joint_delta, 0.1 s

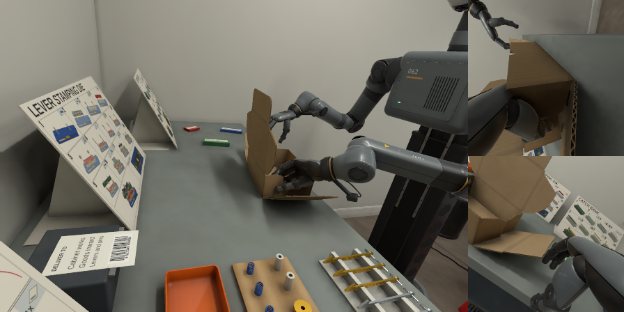R joints -13 27 -7 128 11 -60 25, 507 -291 64, 24 6 -97, 97 -5 24, 57, tips 16 10 124, 27 83 124, 6 83 124, -16 84 121. L joints 28 30 -36 91 62 -36 -91, 668 50 31, 79 -15 -59, 19 98 0, 0, tips 14 -42 122, 24 -57 125, 6 -54 125, -13 -52 121. Torso joints 642. Base. Camera 1037 574 369, -35 -86 -38, -94 33 11

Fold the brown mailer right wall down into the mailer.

R515532489505537557447500t500499500i500500500 L505495494470528511465500t506472486i499519491m500511495r500504498 T499 B500500500
